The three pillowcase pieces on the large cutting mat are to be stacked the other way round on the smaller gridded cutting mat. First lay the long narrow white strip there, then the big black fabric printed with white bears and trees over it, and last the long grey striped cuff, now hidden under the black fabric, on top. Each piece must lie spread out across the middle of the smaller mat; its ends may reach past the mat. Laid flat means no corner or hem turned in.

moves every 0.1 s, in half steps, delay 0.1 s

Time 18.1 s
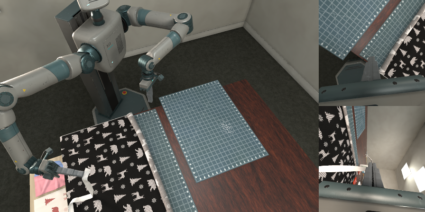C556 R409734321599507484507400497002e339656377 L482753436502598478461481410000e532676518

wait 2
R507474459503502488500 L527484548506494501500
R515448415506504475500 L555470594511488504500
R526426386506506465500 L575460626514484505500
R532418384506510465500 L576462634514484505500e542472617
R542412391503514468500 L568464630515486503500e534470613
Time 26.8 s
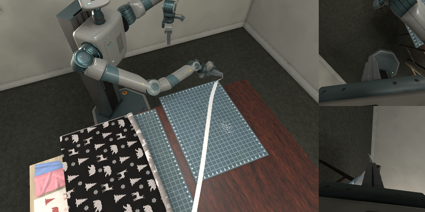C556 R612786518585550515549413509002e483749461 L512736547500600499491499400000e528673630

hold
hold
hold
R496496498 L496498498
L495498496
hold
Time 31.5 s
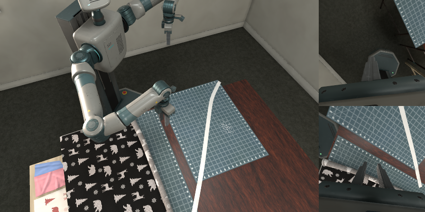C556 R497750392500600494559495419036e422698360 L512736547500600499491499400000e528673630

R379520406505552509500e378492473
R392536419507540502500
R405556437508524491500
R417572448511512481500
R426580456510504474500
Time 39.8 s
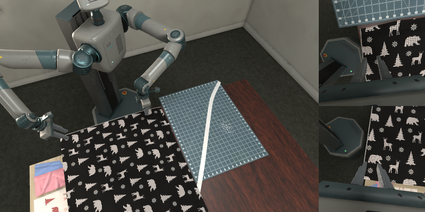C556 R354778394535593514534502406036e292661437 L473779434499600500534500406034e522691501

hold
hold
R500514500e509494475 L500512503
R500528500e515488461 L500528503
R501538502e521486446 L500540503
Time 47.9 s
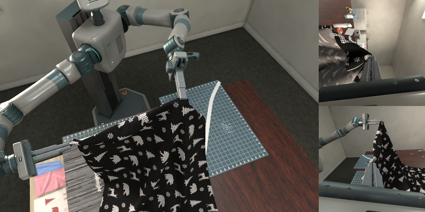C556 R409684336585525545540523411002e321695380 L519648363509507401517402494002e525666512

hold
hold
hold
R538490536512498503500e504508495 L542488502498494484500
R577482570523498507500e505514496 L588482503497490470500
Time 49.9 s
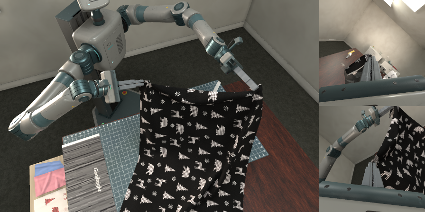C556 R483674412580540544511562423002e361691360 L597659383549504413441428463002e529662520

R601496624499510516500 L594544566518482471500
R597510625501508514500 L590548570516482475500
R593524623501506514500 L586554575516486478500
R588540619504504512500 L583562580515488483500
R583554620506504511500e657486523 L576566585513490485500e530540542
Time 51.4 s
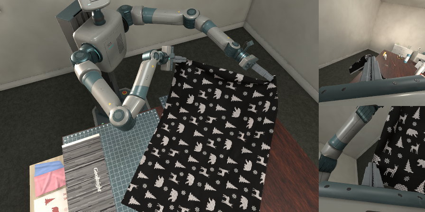C556 R537717486569554549492573432002e457704379 L647709438567513427436459435002e546691553

R543628585510492513500e551596562 L542622587514494502500
R539634579510492513500e538594559 L538628585515494503500
R533636575508492514500e530588555 L534632583515492503500
R530640571508492514500e523588556 L530632578515492503500
R529636566507492512500e520580555 L528632575515490503500
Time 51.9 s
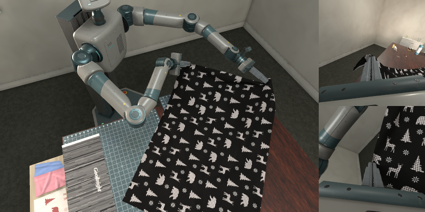C556 R546746504560556557489576436002e466724392 L656737456570522432440465428002e547704559

R525634562507492512500 L527628570518490504500
R523630556505492514500 L521622562521488501500
R520626548503494513500 L517616555526486500500
R518620542503494513500 L515610549529482498500
R514614537500496513500e514542550 L510606543530480497500
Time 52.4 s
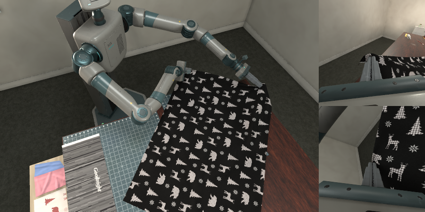C556 R552777518550560563485577438002e470738405 L662766470576534444448479417002e545715557

R510610533498496514500e516530546 L508600537532478495500
R508600527497496512500e516526546 L505590532532478495500
R503570518e510518533 L502558522523484497500
R501534507
L492504506504496499500
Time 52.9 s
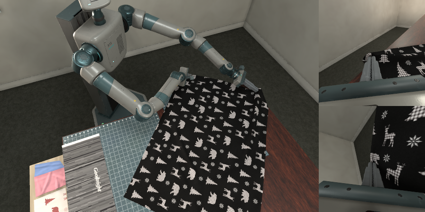C556 R553793522544564563481575437002e472743412 L664781475582541460458495409002e542721546

hold
hold
hold
hold
hold
L493496501
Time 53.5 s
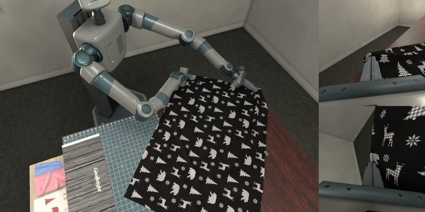C556 R553793522544564563481575437002e472743413 L664781475582541460458495409002e542721546

R496498498 L489496499
hold
R496498498 L490494500
hold
hold
hold
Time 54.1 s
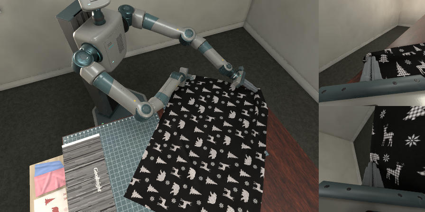C556 R553793522544564563481575437002e472743412 L663781475582541460458495409002e542721547

hold
hold
R497498500500500500534 L493498501500500500532
hold
hold
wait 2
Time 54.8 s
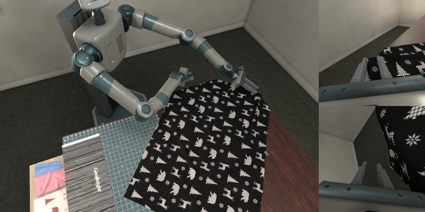C556 R553793522544564563481575437036e472743412 L663781475582541460458495409034e542721547

hold
hold
hold
hold
hold
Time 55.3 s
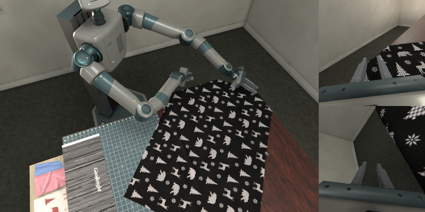C556 R553793522544564563481575437036e472743412 L663781475582541460458495409034e542721547

hold
hold
hold
hold
hold
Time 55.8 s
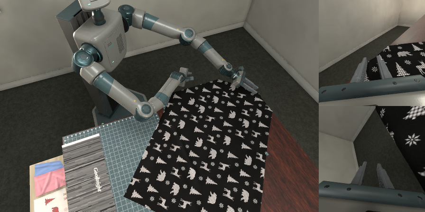C556 R553793522544564563481575437036e472743412 L663781475582541460458495409034e542721547

hold
hold
hold
hold
hold
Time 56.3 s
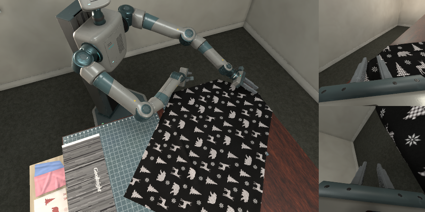C556 R553793522544564563481575437036e472743412 L663781475582541460458495409034e542721547

hold
hold
hold
hold
hold
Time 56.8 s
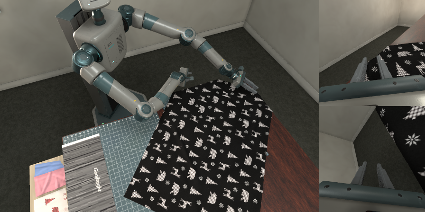C556 R553793522544564563481575437036e472743412 L663781475582541460458495409034e542721547

hold
hold
R487470493493498498500 L482470509e515468529
R479444486485494494500 L468442515
R468422472480490490500 L455418520
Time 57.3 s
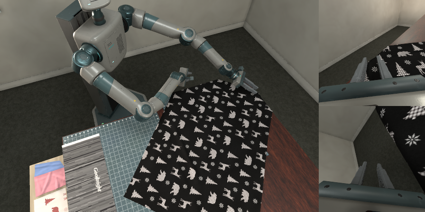C556 R552791521544565562482574435036e473741411 L662779475582541460458495409034e545716553

R455418459475486491500 L443418511502500503500
R445418439472482494500 L437424501505500509500
R435420423469478496500e495392435 L433432489507500512500
R428428407469476499500e484384427 L428444480509498515500
R418434394468472502500 L424456470511496517500
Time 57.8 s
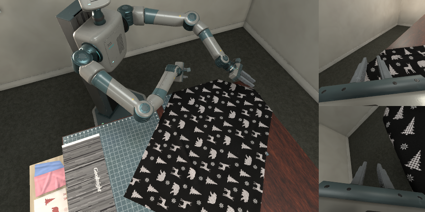C556 R542774510542574553494560420036e472721398 L650763476581545462459495409034e548697565

R411440382467470503500 L418466463513496520500e494422466
R406444373466468506500 L416474457513496523500e492428453
R404448370465468507500 L416476454513496523500e488432446
R403450368465468507500 L416478454513494523500e485444445
R399454370468466505500 L418476460514494522500
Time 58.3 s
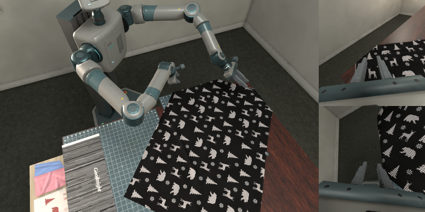C556 R523761484530586541513539409036e460699381 L633756468574559468463497407034e546682558

R396460373472466504500 L421474463514496522500
R392470377477466500500 L424472468512496521500
R387478380482466499500 L430468471510498520500
R382488384486466495500e352488430 L433468479510498520500
R377496390491466495500e336498435 L437464483511498517500e485464468
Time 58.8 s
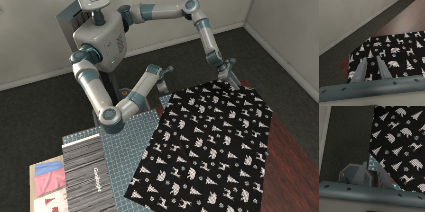C556 R501754456522592531536522409036e434691365 L617751460565572477466500406034e544673551

R374502393494466492500e319510443 L440464488509498515500
R371506395495466491500e307514457 L441460490508498514500
R371508395495466491500 L443464491509498515500
R372508397497464490500 L443462491509498515500
R373508399497464490500 L443462491509498515500
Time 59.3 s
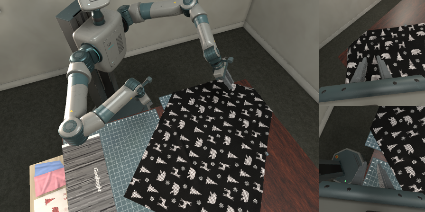C556 R474755433521592533559515420036e391694355 L605743457556581483467503406034e541664546

R373508399497464490500 L443462491508500514500
R373508399497466490500 L445462492508500514500
R374508400498468491500 L447464493508498514500
R375512407498470491500 L449466494508498514500
R377518416500472490500e352500567 L455470494507498512500
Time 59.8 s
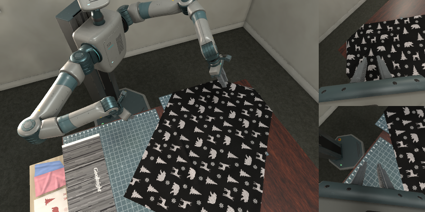C556 R447757410520591537578508438036e348695364 L593735454548587489467506406034e538659543

R377526426503474490500e368504572 L465476497506500511500e487486477
R379532439503478490500e381504572 L473480498503500508500
R381538451505482491500e396502571 L480484498504500505500
R383546464508486491500e408498571 L487490500
R384552471511488491500e420500567
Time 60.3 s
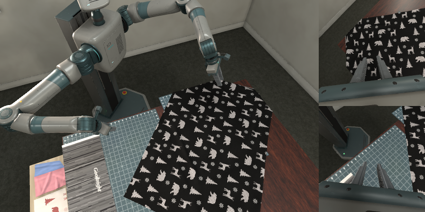C556 R418765394521587544588503453036e321696381 L586731453542590492467507406034e536656540

R386554477511490491500e432502563
R387554479511490491500e443504560 Le501504494
R388554480511490491500e452504555
R404546484509492493500e467504539
R440530491e482502522
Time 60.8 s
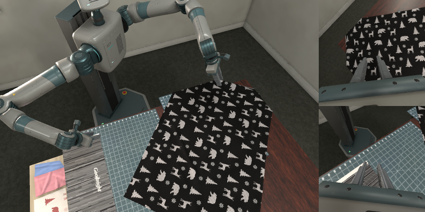C556 R394777389523581553592500460036e308696394 L586731453542591493467508406034e536656540

R473512498e493502508
hold
hold
hold
R498498501
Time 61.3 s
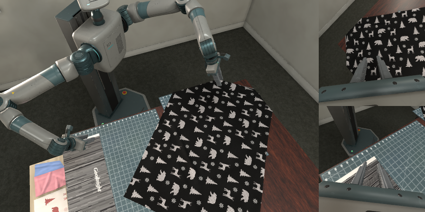C556 R391779389523581554592500461036e307697395 L586731453542591493467508406034e536656540

hold
L501498504
R500498503 L504498505
hold
hold
R500498503
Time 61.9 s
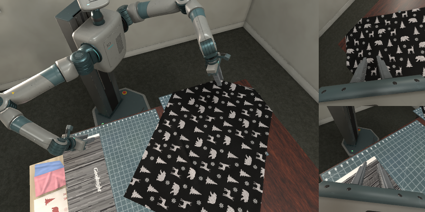C556 R391779389523581554592500461036e307697395 L586731453542591493467508406034e536657540

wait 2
R501512504 L452502487501520502500
R502524506 L405504472504542502500
R502534506 L368506461507558502500
R502536506 L358508458507562502500e493486498
R502536506 L356510458506562505500e491488489
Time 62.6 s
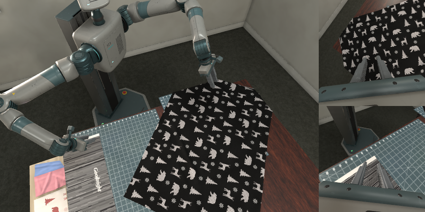C556 R391783389523581554592500461036e308697393 L571732448539591486446510416034e535654541

R504534505 L356510458506562505500
R502522503 L356510458505562504500
R504510505 L356512458505562504500
R513500510 L356516458502560503500e492508471
R525502516 L356520458499558506500e491512466
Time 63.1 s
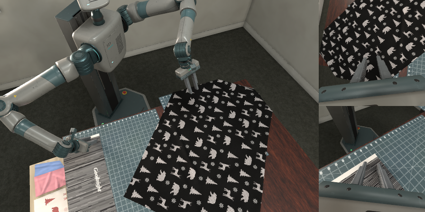C556 R392788390523581554592500461036e310698392 L537735437526593473412512454034e534654537

R536502520 L356528458495556506500
R540500522 L356532458492554506500
R541500524 L353538457488552507500
R540500525 L352540456483550508500e499544460
R541500527 L350546457480548510500e500552457
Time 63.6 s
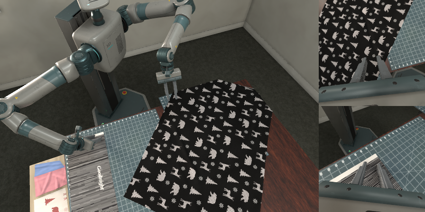C556 R400788394523581554592500461036e314698387 L509741428511592462401507489034e533660529

R540500525 L350546457479548512500e498558456
R541500524 L350548457479546512500
R538496523 L351546459479546512500
R525476516 L353546460479546512500
R505452509 L354546462477544510500e482578441
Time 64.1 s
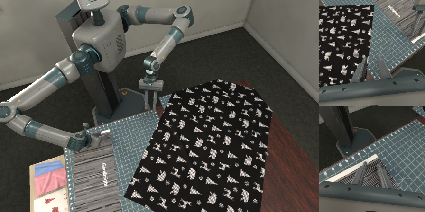C556 R409788399523581554592500461036e318698383 L473753417486584448404500527034e531673518

R473440498497504500500 L359546465479538509500
R443444491497508500500e439496562 L363546467482534509500
R414458483496514501500e422494586 L371546468482526509500
R394470478497516502500e421496597 L377544469483522508500
R378482473495520504500 L384546471485516509500
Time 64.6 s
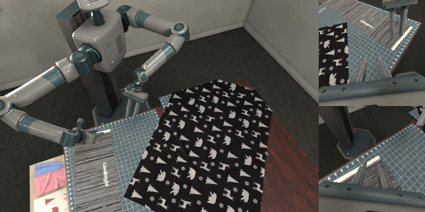C556 R399778396526582551590499456036e305697397 L446763410468576443412500548034e525691505

R370490472495520504500 L390544472486512508500
R374506474495520504500 L394546474486508508500
R390516479495516504500 L395544475488506507500
R429516487 L396546474488506507500
R465508494 L402542475488506507500
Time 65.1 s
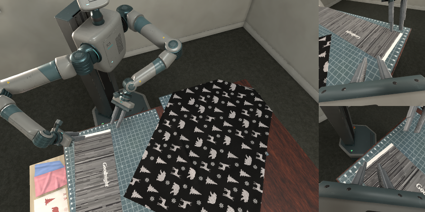C556 R373778390531584544582499443036e293694417 L423773403459568439417500555034e514711495

L431528483
L465512494
hold
hold
L500498503
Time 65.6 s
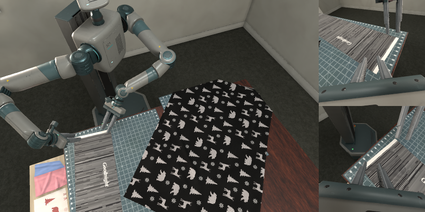C556 R370779390530585544582500443036e293694417 L412778400456564437418500557034e509719492

hold
hold
L500500500
hold
hold
hold
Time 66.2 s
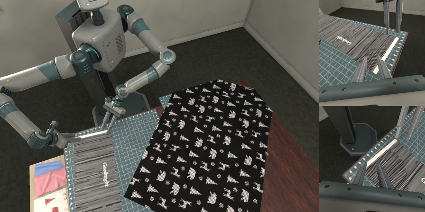C556 R371779390530585544582500443036e293694417 L412778400456564437418500557034e509720492

R496512501e499512498 L497512502
R494524499e500518497 L496524501e494514499
R493534498 L494534502
R493536498 L493534501
R493536498 L493536501
R494534499 L496534501
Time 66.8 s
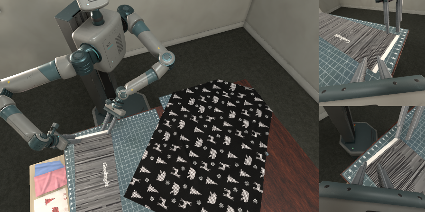C556 R369786389530585544582500443036e294697416 L411785399456564437418500557034e507724492

R497524500 L497524502
hold
hold
hold
hold
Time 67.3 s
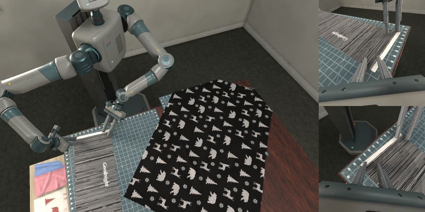C556 R369789389530585544582500443036e294698415 L410788400456564437418500557034e506727492

R498502501498502501490 L498502501500500500490
R498502501498502501490 L498502501500500500490
R498500501500500500490 L498500501500500500490
R498500501500500500490
R498502501500500500490 L501502502500500500490
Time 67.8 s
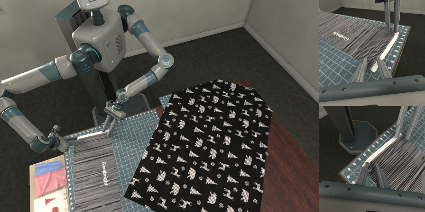C556 R369789389531585544582500443016e294698415 L410788399456564437418500557024e506727492

R500502503498500501492 L501502502500500500490
R500500503498500501493 L500502503502500499490
L500502503502500499493
R498500501500500500495 L500502503502500499493
hold
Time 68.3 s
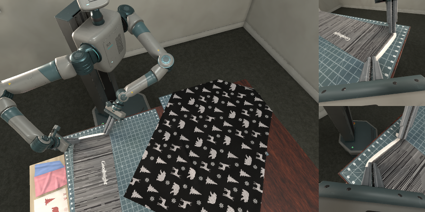C556 R369789389530585544582500443002e294698415 L410788399456564437418500557005e506727492

hold
hold
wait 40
R509464493502502493500 L508466491496498501500
R523428484505504486500e498500504 L517430479488498501500
R533400477507504482500e500500500 L522400470482498503495
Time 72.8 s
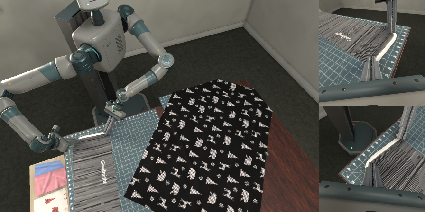C556 R371784387534583544581498442002e294698416 L411783398456562435418501557004e507726493

R537390476510504480500 L522392470480498503500
R539388475511504479500 L523390467480498503500
R541384471511504479500 L526386465478496502500e518462504
R543380467510504477500 L529382459476496501500
R545376463512506476500 L534378456474496500500
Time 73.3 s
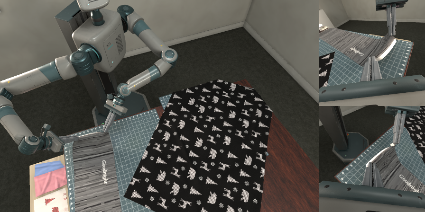C556 R379760380547574548579490439002e295697414 L417760390457551426417508554002e512718494

R547372459512508473500 L538374451473494501500
R550366454514508472500 L544368446472494499500
R554360448512508470500 L549364442470492498500e507464499
R555356444511508469500 L555358437466492496500e506458498
R559352442511510466500 L555356434466490496500e501462494
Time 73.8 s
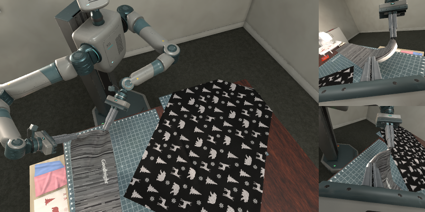C556 R390732370563559551572481433002e299696406 L427731378461535415415520548002e514709494

R559350439511510466500 L558354432465490494500
R560350441511510466500 L560354433467490493500
R563352441513510467500 L564354435465490491500
R569356446512512470500 L571358438469490489500
R570366453512512476500e555512437 L570370443472490486500
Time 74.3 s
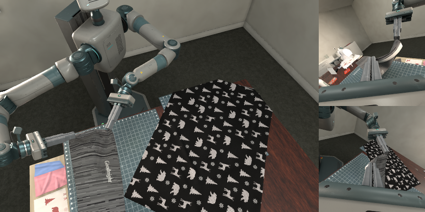C556 R405698355579537549560471425002e308697393 L442697361469514406414537534002e514699493

R552406470508510484500e541520455 L552410462481492489500
L525454483489494493500
R507482499502502496500 L506484498
hold
hold
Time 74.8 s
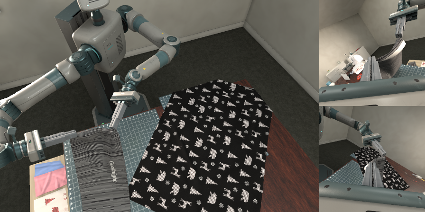C556 R410689352582531548556470423002e313699388 L447689357472509404414543529002e513695492

hold
hold
R500496503
R501496504
hold
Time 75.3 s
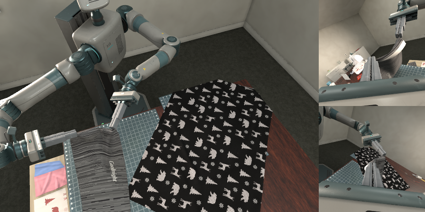C556 R410689352582531548556470423002e314699388 L447689357472509404414543529002e513695492

hold
hold
hold
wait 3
R533458490505506496500 L533458484493496491500
R567418478508510494500 L569418464486490478500
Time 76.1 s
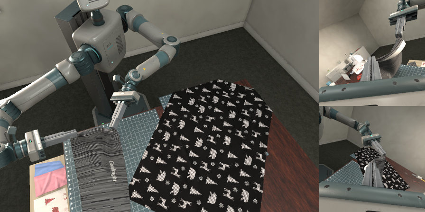C556 R413686351583530547555471422002e314699387 L450686356474508404415546527002e513694492

R599392474511514494500 L600392450483484468500
R614390477510516497500 L613390450482482461500e480394498
R621394482510516500500 L620394452484480457500e474394500
R623396488511516501500 L624396457486478455500e467396500
R628404495511516504500 L627404465488476456500
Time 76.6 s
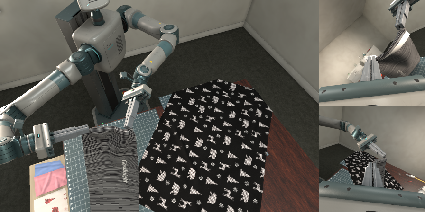C556 R438663346588527540546477414002e331693374 L475664344488502401431571510002e510671493

R631414502511516504500 L630414472490476455500
R632426514509516508500 L633426485494478454500
R635436524509514508500 L634438497498478456500
R637450536507512512500 L634450513501476459500
R638460544508510514500 L634460525504476459500
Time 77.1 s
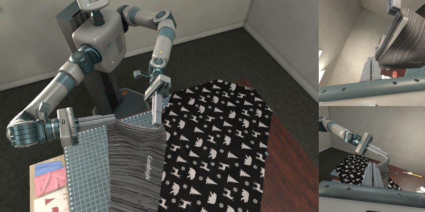C556 R465650349589530534539486409002e356689361 L501651341503501400454589499002e504655495

R640474556506510518500e624470470 L638472537507476459500
R642482565506508518500e624464477 L640482546509476463500
R644488571505508519500e627460485 L640490553512476463500
R643490574505506519500e631458492 L637494556512474463500
R642496575505506519500e630456501 L637496559512476463500
